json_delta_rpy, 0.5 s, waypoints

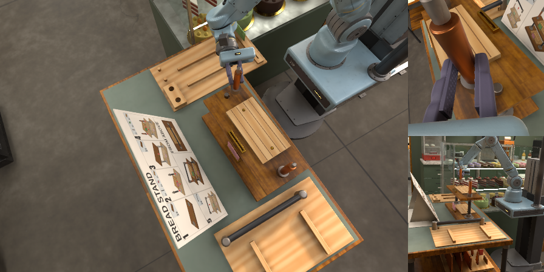R 565 30 252, 33 92 -21, 94 -34 0, 20. Base. Camera 798 332 853, -11 -30 -95, -87 48 -5

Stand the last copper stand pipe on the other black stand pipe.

{"arm": {"position": {"x": 24.9, "y": -8.8, "z": -13.7}, "rotation": {"roll": 0.4, "pitch": 0.3, "yaw": 0.1}, "grip": 0.00}}
